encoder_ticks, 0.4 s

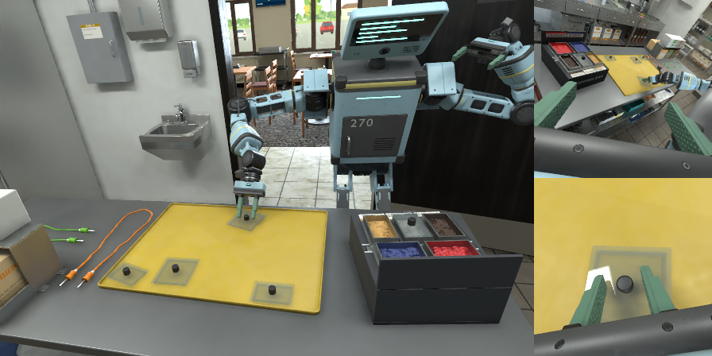R joints 78 84 -84 106 -139 37 58, 509 -512 34, 66 -10 -74, -15 -99 1, 43. L joints 53 67 49 139 -53 86 33, 235 286 481, 61 -73 -30, -72 -67 19, 110. Torso joints 464. Base. Camera 1447 -290 653, -89 -13 -44, -11 99 -7
2939,2998,1093,3253,469,2464,2705,43,2651,2813,2607,3628,1446,3026,2424,110,464,0,0,2048

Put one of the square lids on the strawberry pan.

2939,2998,1093,3253,469,2464,2705,13,2651,2813,2607,3628,1446,3026,2424,110,464,0,0,2048
